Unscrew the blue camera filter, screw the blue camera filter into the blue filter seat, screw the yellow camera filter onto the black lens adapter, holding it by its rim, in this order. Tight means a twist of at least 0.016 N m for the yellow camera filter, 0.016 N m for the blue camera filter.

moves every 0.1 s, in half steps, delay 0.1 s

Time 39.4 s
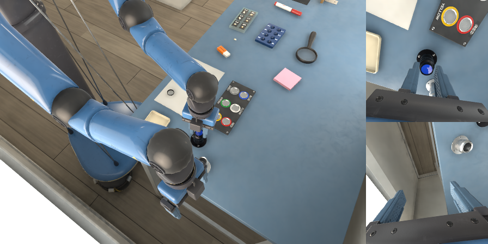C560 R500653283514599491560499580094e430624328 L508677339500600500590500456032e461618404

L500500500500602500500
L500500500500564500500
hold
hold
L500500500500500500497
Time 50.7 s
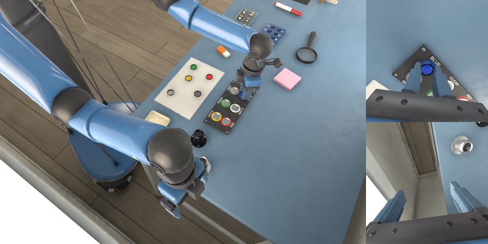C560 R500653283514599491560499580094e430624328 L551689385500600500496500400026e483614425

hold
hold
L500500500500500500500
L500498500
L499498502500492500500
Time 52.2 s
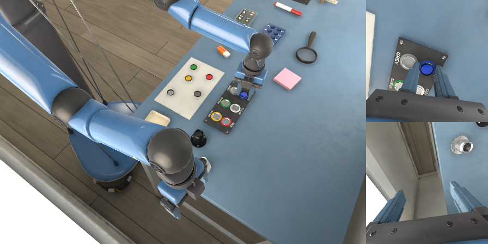C560 R500653283514599491560499580094e430624328 L551689385500600500596500471032e484614425

L498498499500390500500
L497500500500390500500
L499500502500392500500
L500500500500390500500
L500498500500390500500
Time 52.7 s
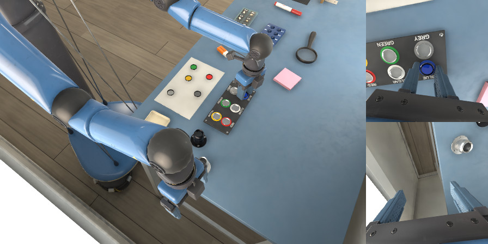C560 R500653283514599491560499580094e430624328 L551689385500600500573500568032e483614425

L500498500500390500500
L499500502500390500500
L500500500500392500500
L500500500500390500500
L500498500500390500500
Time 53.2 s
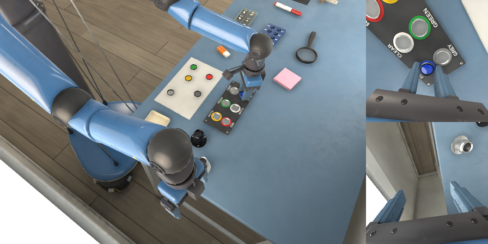C560 R500653283514599491560499580094e430624328 L551689385500600500477500597032e483614425

L499500502500390500500
L500500500500398500500
L500500500500438500500
L500498500500478500500
hold
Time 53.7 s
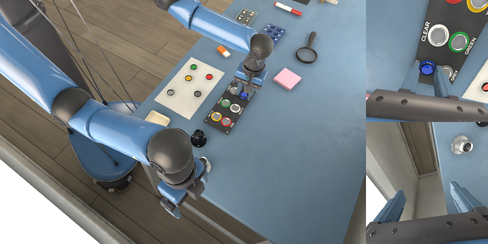C560 R500653283514599491560499580094e430624328 L551689385500600500410500543032e484613425

L500498500500500500497
L500498500498502499497
hold
L497500500500500500500
L498500499500500500497
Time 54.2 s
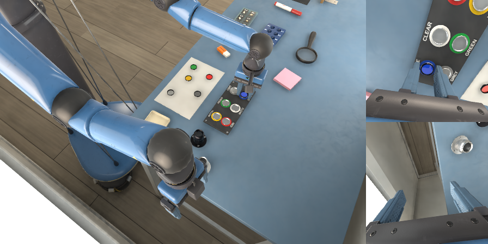C560 R500653283514599491560499580094e430624328 L551689385500600500409500542029e483614425

L500500500
L500500500500500500497
hold
L500500500500500500497
L500500500500500500497
L500500500500500500497
L500500500500508500497
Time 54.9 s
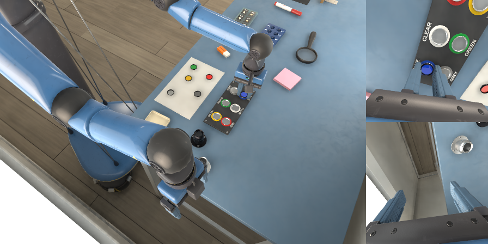C560 R500653283514599491560499580094e430624328 L551689385500600500409500542026e483614425

L500500500500546500497
L500500500500586500500
L500500500500606500500
L500500500500610500500
L500500500500610500500
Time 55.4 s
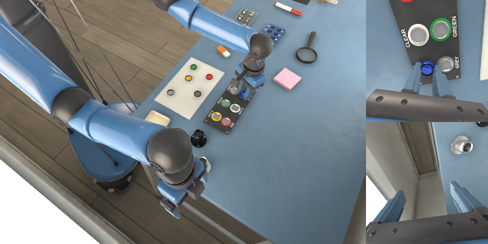C560 R500653283514599491560499580094e430624328 L551689385500600500454500589026e483614425

L500500500500610500500
L500500500500610500500
L500500500500610500500
L500500500500610500500
L500500500500610500500
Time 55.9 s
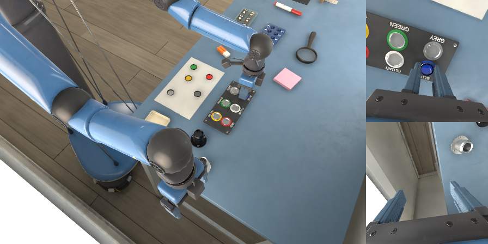C560 R500653283514599491560499580094e430624328 L551689385500600500554500584026e483614425

L500500500500610500500
L500500500500608500500
L500500500500608500500
L500500500500610500500
L500500500500610500500
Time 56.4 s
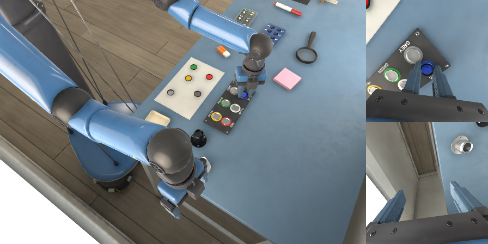C560 R500653283514599491560499580094e430624328 L551689385500600500600500496026e483614425

L500500500500610500500
L500500500499610502500
L500500500499610502500
L500500500500610500500
L500500500500610500500
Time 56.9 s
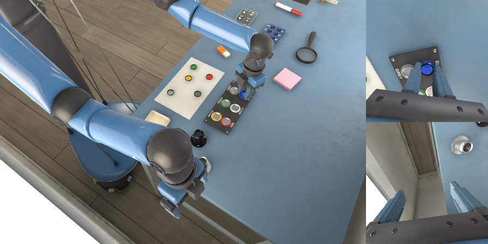C560 R500653283514599491560499580094e430624328 L551689385499600500546500411026e484614425

L500500500500610500500
L500500500498602499506
L500500500498562499500
L500500500500522500500
hold
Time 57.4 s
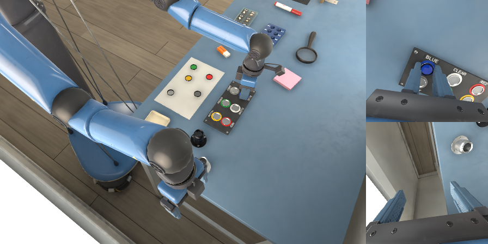C560 R500653283514599491560499580094e430624328 L551689385500600500468500405026e483614425

hold
hold
hold
hold
L500498500500492500500
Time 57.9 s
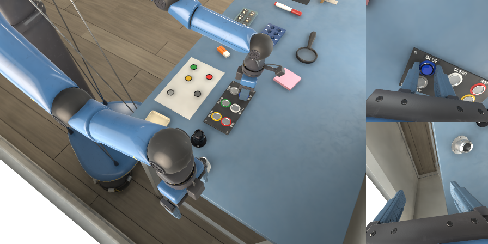C560 R500653283514599491560499580094e430624328 L551689385500600500468500405032e484614425

L500498500500454500500
L500498500500412500500
L499498502500394500500
L499500502500390500500
L498500499500390500500
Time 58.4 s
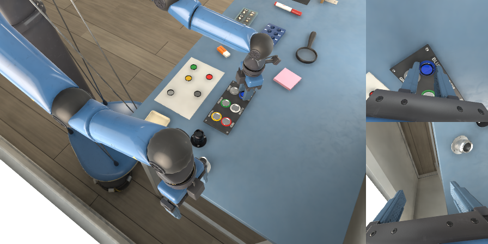C560 R500653283514599491560499580094e430624328 L551689385500600500533500405032e484614425

L498498499500390500500
L500498500500390500500
L499500502500390500500
L500500500500390500500
L500500500500390500500
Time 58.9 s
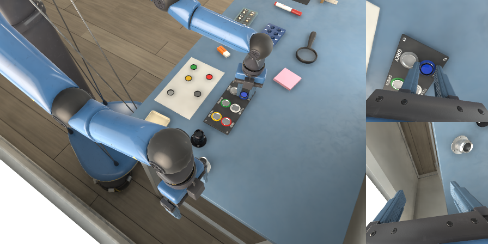C560 R500653283514599491560499580094e430624328 L551689385500600500598500481032e483614425

L500498500500390500500
L499500502500392500500
L499500502500392500500
L500498500500390500500
L500498500500390500500
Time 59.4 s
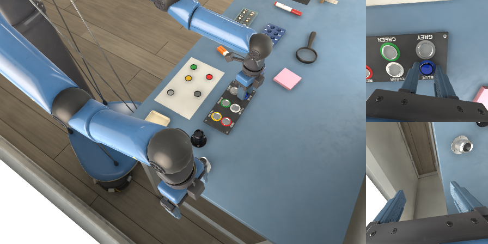C560 R500653283514599491560499580094e430624328 L551689385500600500566500576032e483615425

L500500500500390500500
L499500502499390502500
L500498500500390500500
L500500500500390500500
L498500499500390500500
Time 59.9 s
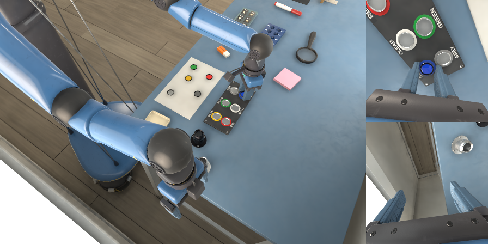C560 R500653283514599491560499580094e430624328 L551689385500600500467500594032e484614425

L499500502500390500500
L500498500500398500500
L500498500500438500500
L500498500498478499500
hold
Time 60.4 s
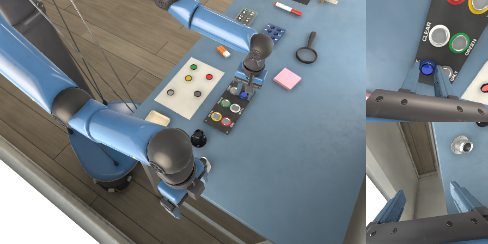C560 R500653283514599491560499580094e430624328 L551689385500600500409500542032e484613425

L499500502500500500497
L500500500500502500497
hold
hold
L500498500500500500497
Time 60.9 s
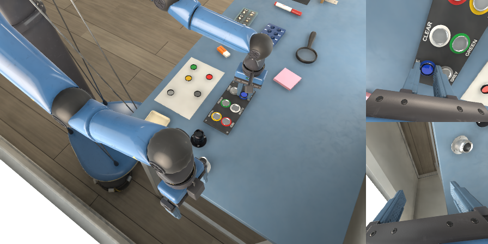C560 R500653283514599491560499580094e430624328 L551689385500600500409500542029e483614425

hold
L500498500500500500497
hold
L500498500500500500497
L500498500500500500497
L500498500500500500497
L500498500500508500500
L500498500500546500500
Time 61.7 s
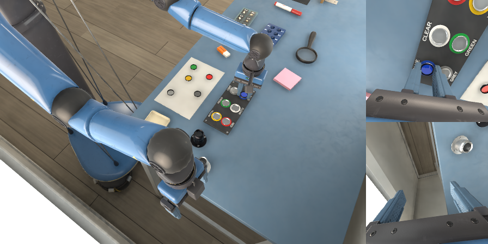C560 R500653283514599491560499580094e430624328 L551689385500600500409500542026e483614425

L500498500500588500500
L500498500500606500500
L500498500500610500500
L500498500500610500500
L500498500500610500500
